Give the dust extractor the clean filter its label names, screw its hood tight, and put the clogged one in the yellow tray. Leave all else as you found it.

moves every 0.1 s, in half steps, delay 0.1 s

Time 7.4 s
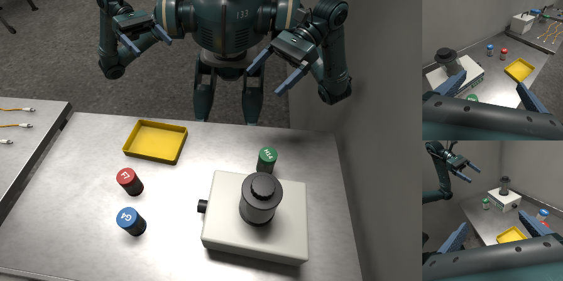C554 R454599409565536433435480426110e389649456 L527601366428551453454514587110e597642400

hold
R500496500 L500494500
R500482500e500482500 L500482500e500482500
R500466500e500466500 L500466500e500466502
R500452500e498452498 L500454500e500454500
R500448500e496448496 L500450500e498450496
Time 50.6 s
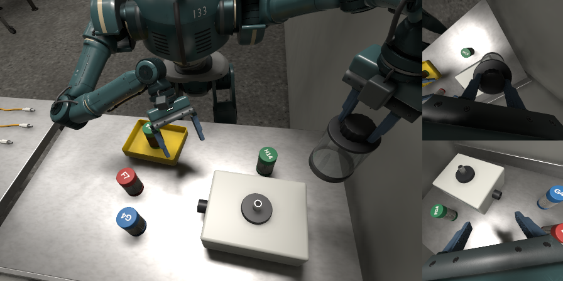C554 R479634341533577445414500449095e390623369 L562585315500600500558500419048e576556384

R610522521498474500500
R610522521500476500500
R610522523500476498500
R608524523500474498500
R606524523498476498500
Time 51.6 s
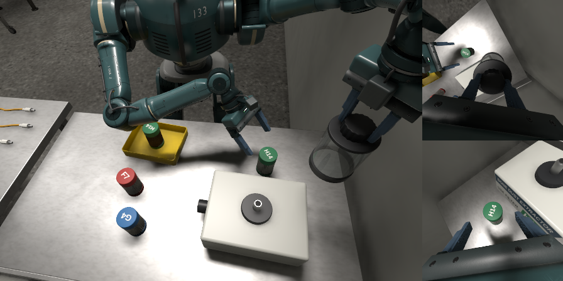C554 R530645352552576461440500420095e429625366 L562585315500600500558500419048e576556384

hold
hold
hold
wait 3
R506514494500498500480
R514528486
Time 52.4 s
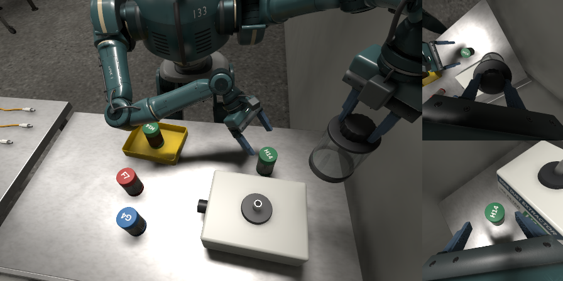C554 R531645352552576461440500420095e430625367 L562585315500600500558500419048e576556384

R520536482
R522538480
R522540480
R522538482
R518532484
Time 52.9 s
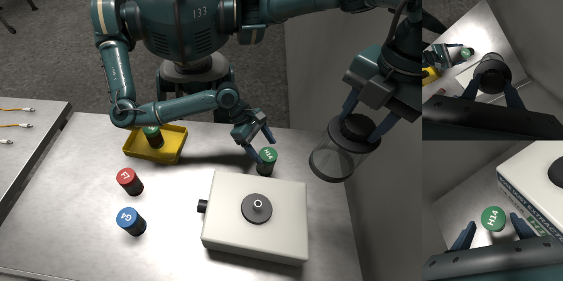C554 R536655347553576462441500419075e433628368 L562585315500600500558500419048e576556384

R514524488
R506514492
hold
R500500500
R500500502500500500476
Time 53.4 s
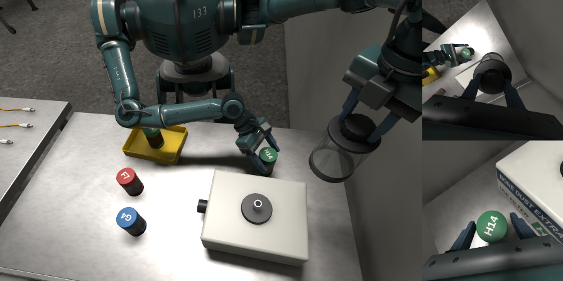C554 R539660344553576461441500419075e435629370 L562585315500600500558500419048e576556384

hold
hold
hold
hold
hold
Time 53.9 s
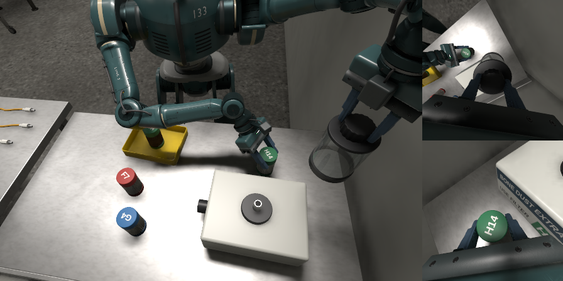C554 R539660344553576461441500419055e435629370 L562585315500600500558500419048e576556384

R500500500500502500496
hold
hold
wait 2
R500482500
R500460500
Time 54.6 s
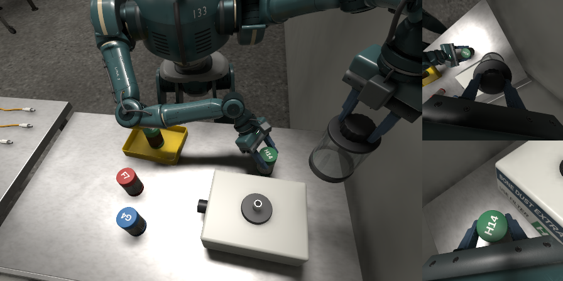C554 R539660344552576461440500420055e435629370 L562585315500600500558500419048e576556384

R500432500
R500414498
R500402498
R500400498
R496400486
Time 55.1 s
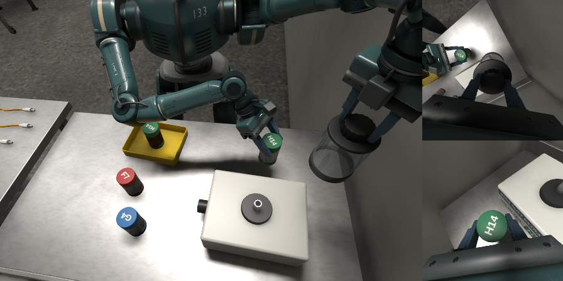C554 R539639344553576461440500420055e437621366 L562585315500600500558500419048e576556384

R492406472
R483424446500508500500
R475444424500516500500
R467468410500518500500
R465486404498518500500
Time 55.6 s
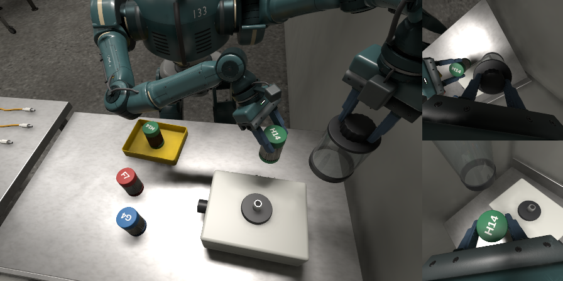C554 R535618331549576458435501424055e438607363 L562585315500600500558500419048e576556384

R465496400498518500500
R465498400498516500500
R467500410500516500500
R473504424500514500500
R484514452498508500500
